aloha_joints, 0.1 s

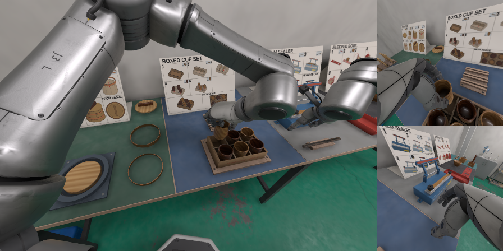R joints 103 89 -104 118 -119 70 -58, 582 -386 122, 28 17 -94, 54 -84 1, 67, tips 12 9 134, 26 93 136, 7 92 135, -11 43 71. L joints 120 19 -95 95 -89 97 -11, 518 -75 152, 31 -13 -94, -37 -93 0, 48, tips 13 -17 134, 26 -81 136, 7 -81 135, -12 -47 60. Torso joints 592. Base. Head 6 43. Camera 137 6 495, 72 8 -69, 11 -99 0
[2.089, 0.332, -1.662, 1.652, -1.560, 1.695, -0.189, 0.46, 0.013, -0.017, 0.134, 0.026, -0.081, 0.136, 0.007, -0.081, 0.135, -0.012, -0.047, 0.060, 1.794, 1.552, -1.811, 2.062, -2.070, 1.227, -1.019, 0.65, 0.012, 0.009, 0.134, 0.026, 0.093, 0.136, 0.007, 0.092, 0.135, -0.011, 0.043, 0.071, 0.592, 0.000, 0.000, 0.000, 0.111, 0.759]

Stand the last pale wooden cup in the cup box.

[2.086, 0.330, -1.664, 1.650, -1.563, 1.693, -0.189, 0.32, 0.014, -0.031, 0.132, 0.025, -0.074, 0.135, 0.007, -0.073, 0.133, -0.012, -0.047, 0.060, 1.794, 1.552, -1.811, 2.062, -2.070, 1.227, -1.019, 0.66, 0.012, 0.009, 0.134, 0.026, 0.092, 0.135, 0.007, 0.092, 0.136, -0.011, 0.043, 0.071, 0.592, 0.000, 0.000, 0.000, 0.111, 0.759]
